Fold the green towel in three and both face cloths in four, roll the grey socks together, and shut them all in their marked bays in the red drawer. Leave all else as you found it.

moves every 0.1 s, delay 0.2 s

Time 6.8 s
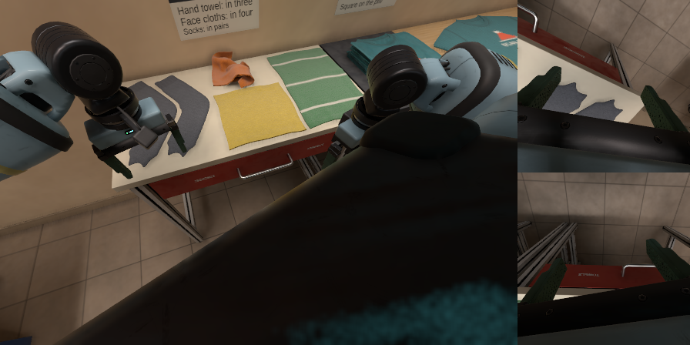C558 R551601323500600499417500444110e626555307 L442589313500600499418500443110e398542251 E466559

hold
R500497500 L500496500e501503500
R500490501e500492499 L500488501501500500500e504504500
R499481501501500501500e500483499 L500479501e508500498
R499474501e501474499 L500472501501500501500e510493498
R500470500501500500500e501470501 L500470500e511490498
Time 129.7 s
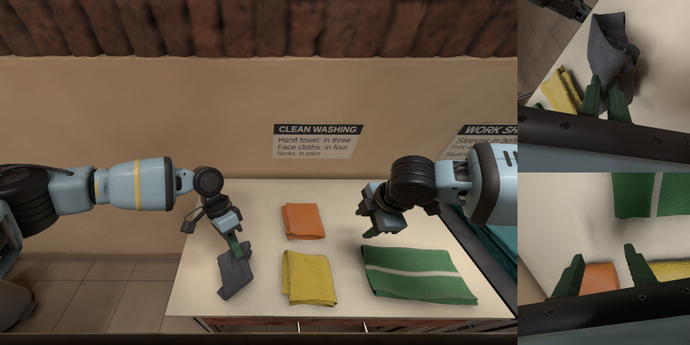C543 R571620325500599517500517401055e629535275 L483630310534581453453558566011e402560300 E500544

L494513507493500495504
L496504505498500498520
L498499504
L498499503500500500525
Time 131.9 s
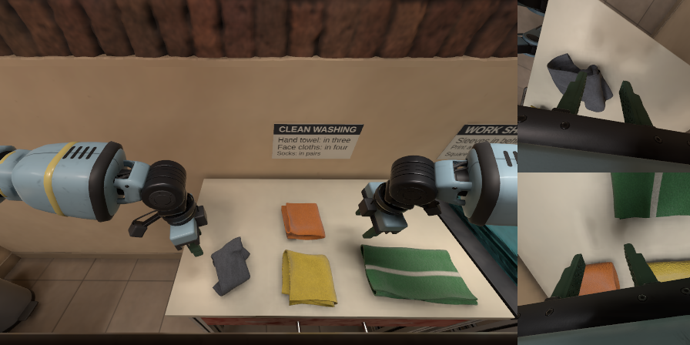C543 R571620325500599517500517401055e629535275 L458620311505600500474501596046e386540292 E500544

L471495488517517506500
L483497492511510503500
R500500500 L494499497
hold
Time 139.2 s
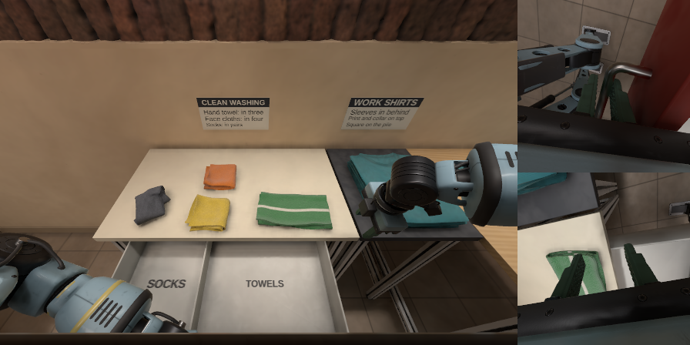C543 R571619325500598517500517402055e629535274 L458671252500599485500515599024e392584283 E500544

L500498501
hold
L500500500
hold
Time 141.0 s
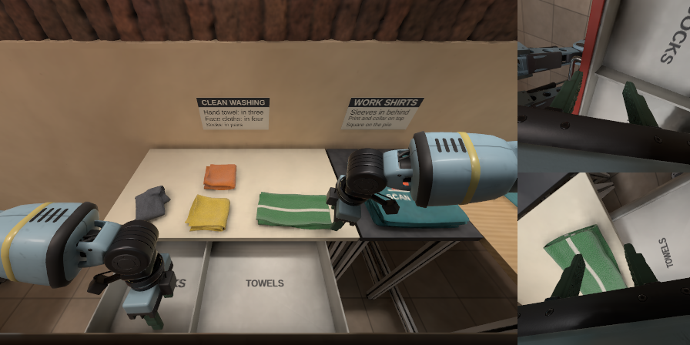C543 R549622333502599513467513407055e611536292 L439635284501598478493522597063e371551277 E500544

R462505514499517503500e466507520 L465482546508497501500
R460504515498517503500e464507518 L466482548509496501508
R458505514498518503500e462510517 L466484548508495502500
R455505513498520504500e461511515 L467485549508494502508
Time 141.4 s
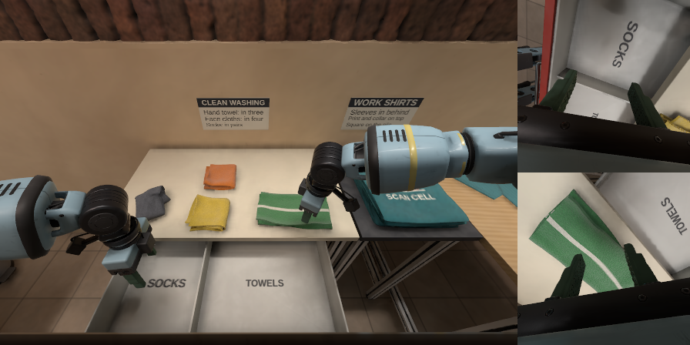C543 R535624339501599511446510416055e600538299 L426629302501599489488512599078e366546270 E500544

R449506512497523507500e460514513 L472489548506492501500
R443506511497525510500e459515510 L476492548504489500508
R440507508497526511500e459517508 L481497546502488500500
R439506507497527512500e460517505 L486501544501487501507
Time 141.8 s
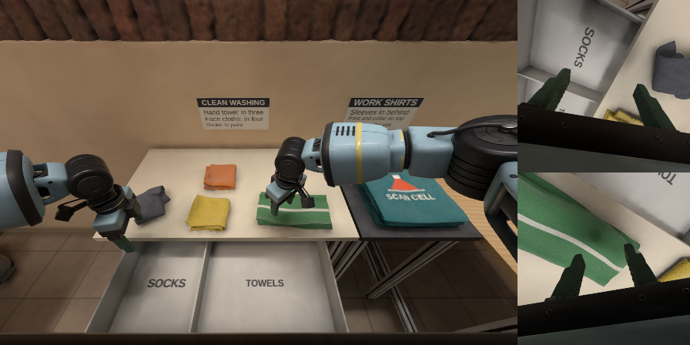C543 R514626344496600507422501438055e583543306 L412623323500600498477502597094e364543268 E500544

R439507507497528512500e460518502 L488503541501487501500
R439506507497528513500e459516499 L488502542501486500508
R439507506497527513500e459517497 L487503541501486500500
R443506507497525512500e460515495 L488502539501487500500
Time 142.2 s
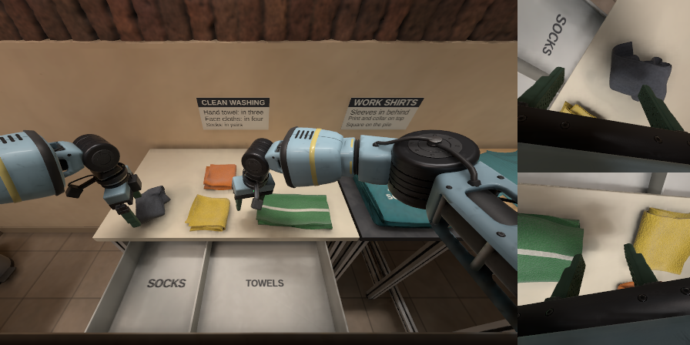C543 R484630347480598507404481480055e560552308 L405623344500600499456501590110e372544279 E500544

R465504505498516508500e475510496 L493502524500492500500
R488500503500506503500e492503498
hold
L501500499
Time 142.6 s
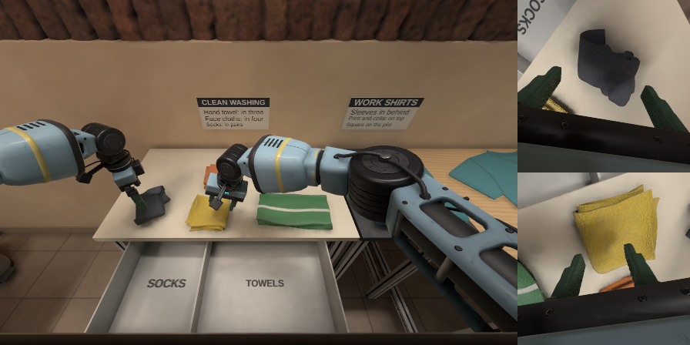C543 R468631349471595510405470505055e548557306 L402624354501600499445501584110e379545285 E500544

hold
hold
hold
R501500501
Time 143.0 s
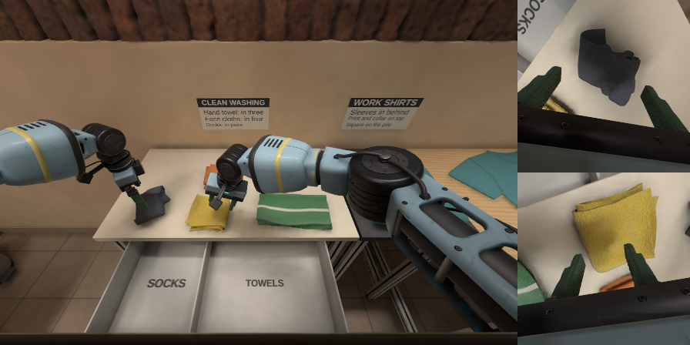C543 R468631349471595510405470504055e548557306 L402624354500600500446501584110e378545285 E500544

hold
hold
hold
R501511499501500500500 L498513506
R502521498 L498525511
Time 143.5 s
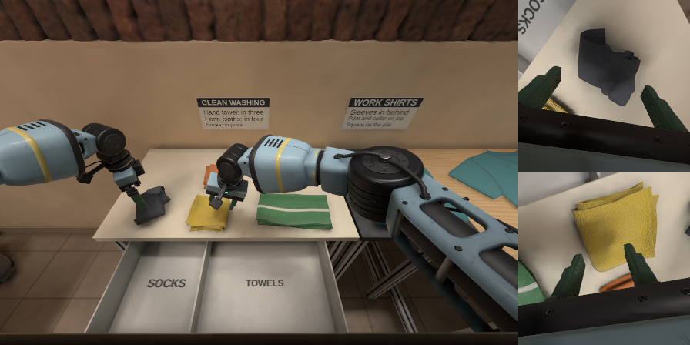C543 R468631349471595510405470504055e548557307 L402624354500600500446501584110e378545285 E500544

R502522498 L499529508500500501500
R500514500 L500524504
R500512500 L500523500
R500512500 L500524500e506510504
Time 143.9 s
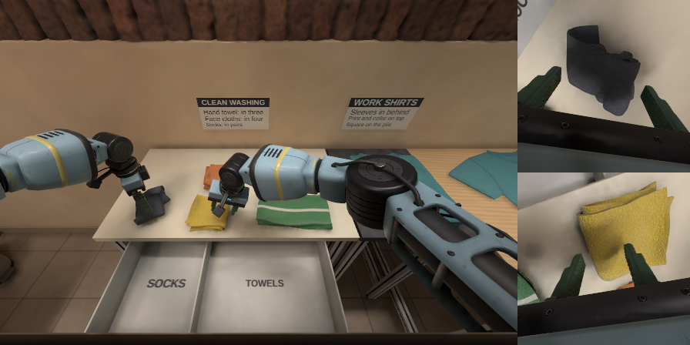C543 R469639349471595511405470504055e548561305 L401635357499600500446500584110e382551288 E500544

R500512500 L500524500e506510504
R499512500500500500485 L500523500500500500480e506511503
R497507501 L499514500e504507501
R494505500500500500472 L498506499501500500490
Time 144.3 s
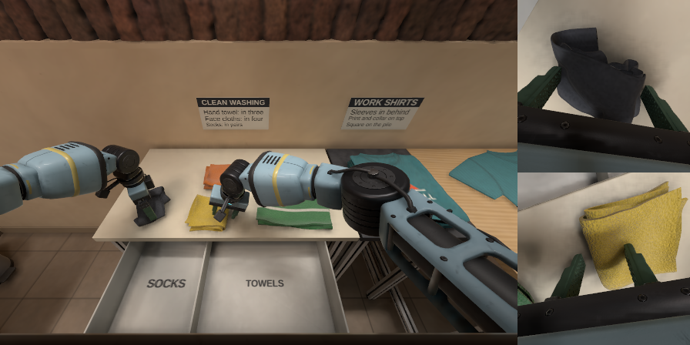C543 R469644348471595511405470504054e547564305 L401645357500600500446500584102e385556290 E500544

R492504501 L497505499501500500490
R492505501500500500490 L496505499500500501490
R492504501500500500490 L496505499500500501490
R494507500500500499490 L496505500501500501490
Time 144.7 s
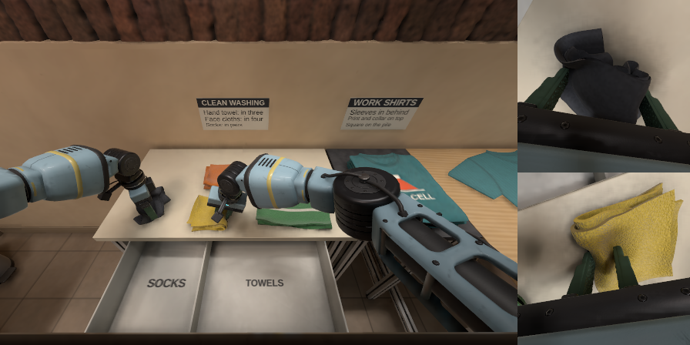C543 R466644349470595511405470504020e543566304 L401645357501600499446501584082e385557290 E500544

R493507500500500499490 L496504499501500501490
R493508500499500499492 L496504500501500501490
R495509500499500499493 L496505500500500501490
R497509500500500499494 L496505501500501501490
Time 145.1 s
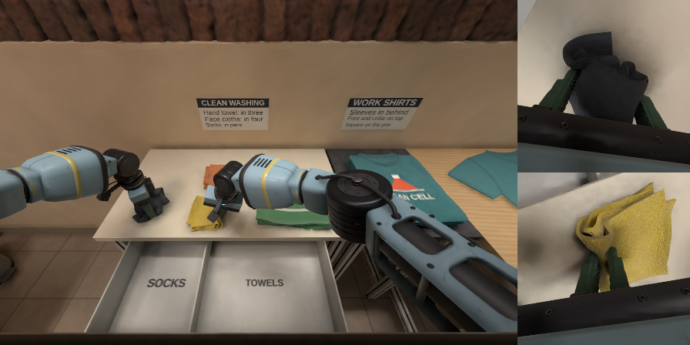C543 R463644350470595511405469504012e540566303 L400645357501600500445501584063e384557290 E500544

R499509499500500499494 L497504501501501501490
R499509499500500499494 L497504501501500501490
L497505501501500501490
L498505501500500501490
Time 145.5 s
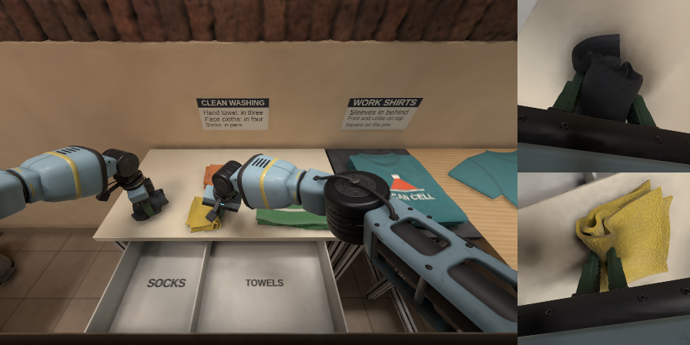C543 R463644350470595512405469505011e539566303 L400645357500600500446501584044e384557290 E500544

L498505501500500501490
R499510500499499498500 L498505501500500501496
hold
hold
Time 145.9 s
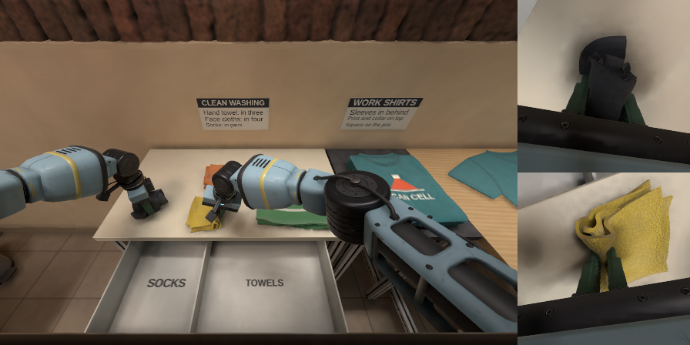C543 R463644350470595511405469504011e539567303 L400645357500600500446500584031e384557290 E500544

R500509499
hold
hold
R494492498499499503500 L497492501
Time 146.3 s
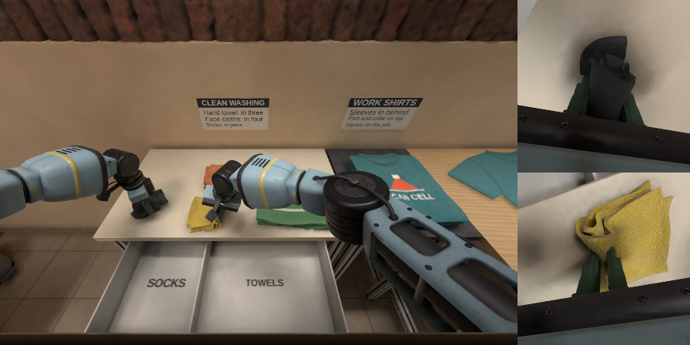C543 R463644350470595511405469504011e539566303 L400645357500600500446500584031e384557290 E500544

R488474496498499507500e510487506 L498480500
R486461494497498509500e514481507 L501471494501502500497
R487457488497497510500e517482507 L505469483501505500496
R492465481497497509500e520487506 L509475468500510500500
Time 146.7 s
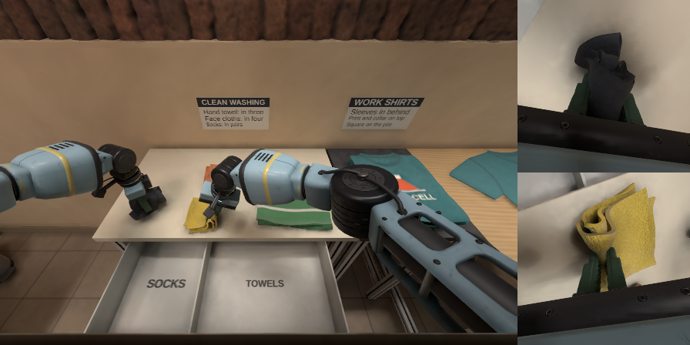C543 R459634347462592508408462503010e543561304 L400637355500600500447500585028e381552287 E500544

R495477483498498506500e516491504 L509484469500510500503
R498492491 L504495483499506500500
R499501498499499501500 L501502496
R500501501 L500501501499500500497
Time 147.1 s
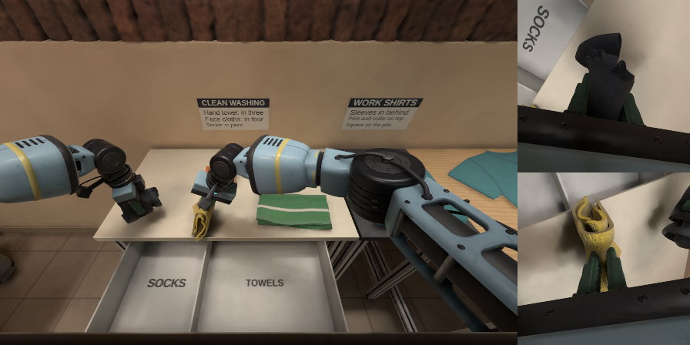C543 R457624342455589505411455502010e549557307 L403630346500600501457499590031e374547281 E500544

hold
hold
R500500500 L500500500
R500500500
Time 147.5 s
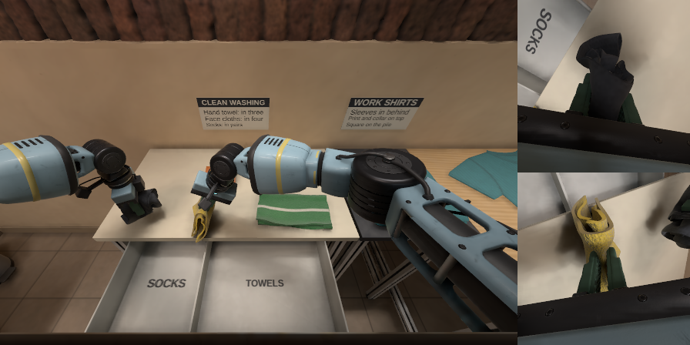C543 R457624342455589504411455502010e549558307 L403630345500600500457500590028e374547280 E500544

hold
L500501499500500500503
hold
L500501500500500500497
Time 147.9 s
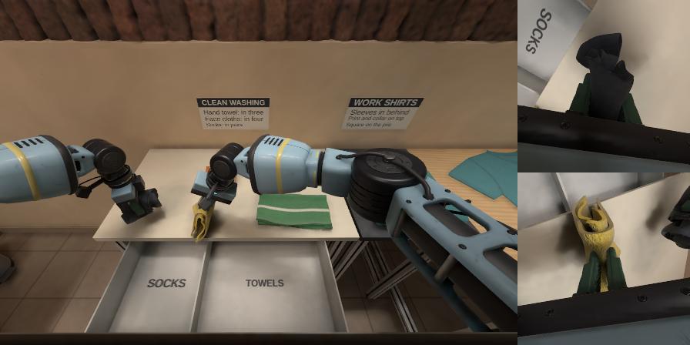C543 R457624342455589504411455502010e549558307 L403630345500600500457500590031e374547280 E500544

hold
hold
hold
R499494493499499502500 L504495486500504500497
R498489486499498503500 L509491473500508500492
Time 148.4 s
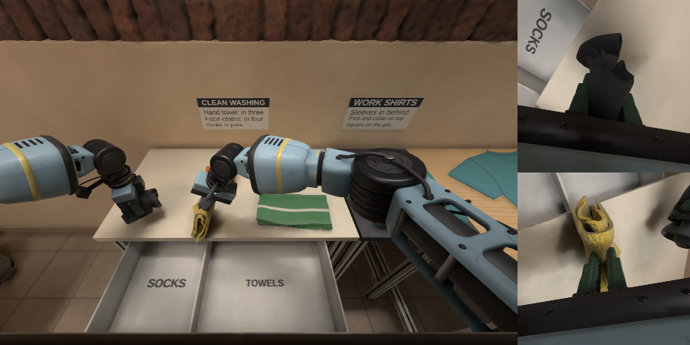C543 R457624342455589504411455502010e549558307 L403630345500600500457500590029e374547280 E500544

R497488481499498504500 L510491466500509500500
R496494477498498504500 L511496464500508500500
R493504468 L514506456500506500500
R491513459499499501500e502501500 L517514448499504499500e486502479
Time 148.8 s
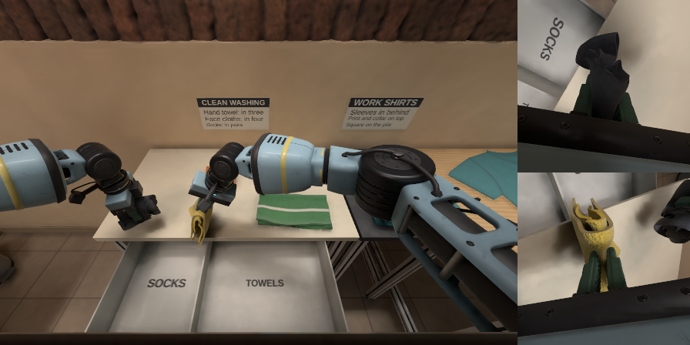C543 R456620337452588502412452501010e553556307 L406627336500600500466500594022e369545275 E500544

R490519453e497502500 L518520443e488504480
R490519456e495504499 L517519447
R494513472 L511513467
L504504489500500500500
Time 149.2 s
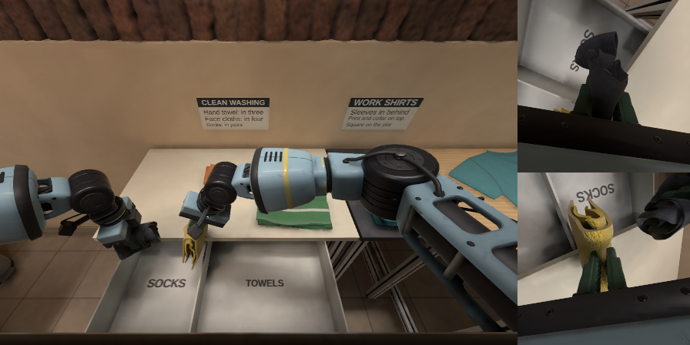C543 R453624321450587500413450500010e553556307 L413632315500600500472500596022e363546265 E500544

hold
hold
R500500499
R500500499
